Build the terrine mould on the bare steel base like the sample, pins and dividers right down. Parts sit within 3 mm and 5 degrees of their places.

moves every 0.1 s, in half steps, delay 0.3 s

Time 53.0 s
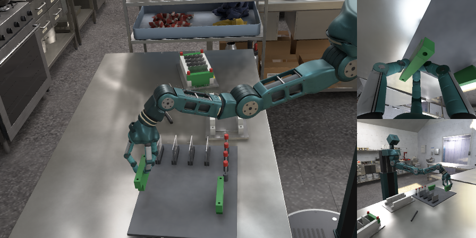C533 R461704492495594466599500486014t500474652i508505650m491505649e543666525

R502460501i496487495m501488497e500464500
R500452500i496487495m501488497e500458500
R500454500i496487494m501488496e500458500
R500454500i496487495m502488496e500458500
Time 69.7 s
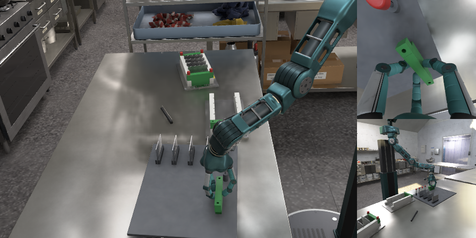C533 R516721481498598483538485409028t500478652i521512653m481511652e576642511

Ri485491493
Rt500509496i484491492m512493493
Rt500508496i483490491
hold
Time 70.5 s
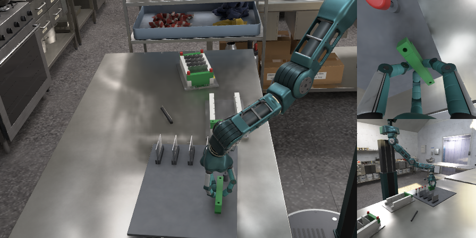C533 R516721481498598483538485409019t500484650i521512653m487507650e576642511

R500466500
R500446500
R502430501t500507497i482489491m511494494
R502424501t500509496i479488489m513493492
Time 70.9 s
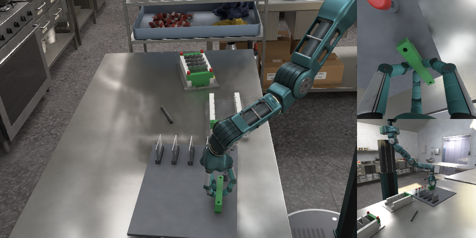C533 R516720481498598483538485409019t500485650i521512653m487507650e576642511

R500430500t500510495i477487488m515491491
R500446500t500510494i476486486m515491490
R498462499t500510495
R500482500
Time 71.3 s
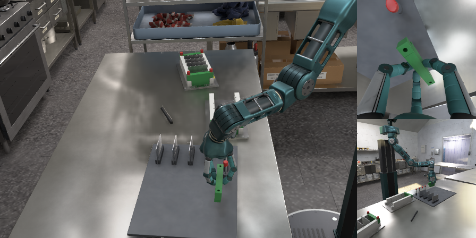C533 R516706481497598483538485409018t500486650i521512653m488507650e579645513

R500494500
hold
hold
R490490516500504500500
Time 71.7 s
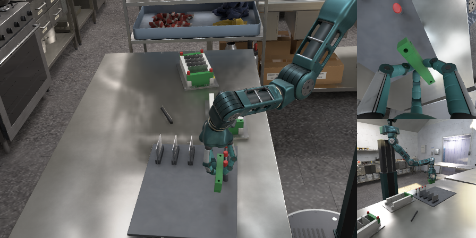C533 R516698481498598483538485409016t500488649i521512653m489506649e578644513

R479482535500510500500
R468480563499518497500
R460484584499524497500
R458488597499526497500
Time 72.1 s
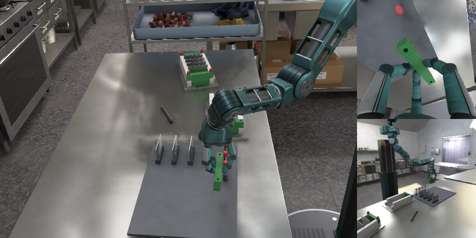C533 R515697483497598483537485408016t500488649i522512653m489506649e578644513

R461490601498526499500
R464492604500528500500
R470494604501528498500
R474494605501528498500
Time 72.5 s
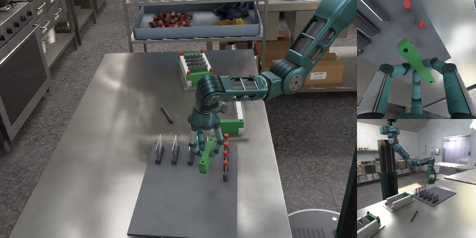C533 R507694501496598482520483403016t500488649i522512653m489506649e573643520

R480496607498528499500
R485498609498528499500
R490500609501528498500
R494500608501528498500
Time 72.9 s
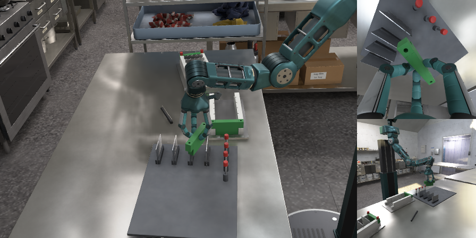C533 R500693523493598483500483402016t500488649i522512653m489506649e568642530

R498498609500528500500
R505500608498528499500
R509502609498528499500
R515502609498528499500
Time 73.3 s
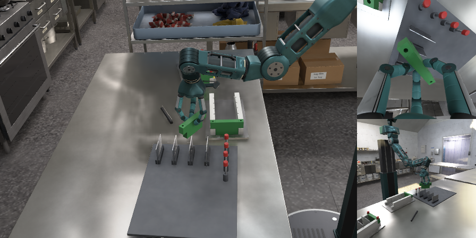C533 R498693546491598483479482404016t500488649i522512653m490506649e566642540

R519502608500528500500
R524504606500528500500
R529504605500528500500
R534504603498528499500
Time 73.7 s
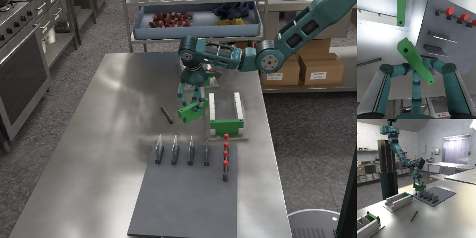C533 R501693569488598484460480410016t500488649i522512653m490506649e565641552

R539506600498528499500
R544508600498528499500
R549508597500528500500
R554508595500528500500
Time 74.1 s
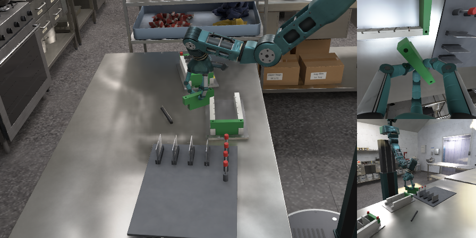C533 R507694592485598486443479421016t500488649i522512653m490506649e567641563

R557510592500528500500
R559512591498528499500
R563514586498528499500
R565516580500526500500
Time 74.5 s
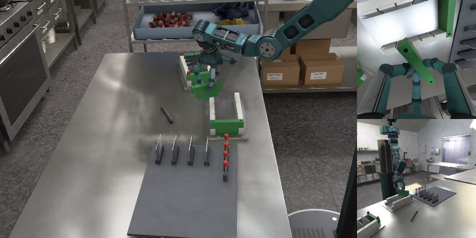C533 R518697612482598488427478435016t500488649i522512653m490506649e572640573

R562518570500524500500
R546520550500518500500
R529520531500510500500
R512518513500504500500
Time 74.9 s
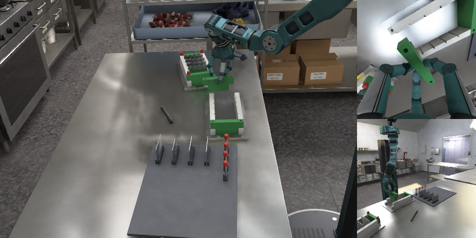C533 R531700630480597491416478450016t500488649i522512653m490506649e577640583

R503510503
R500504500
R501502498
hold
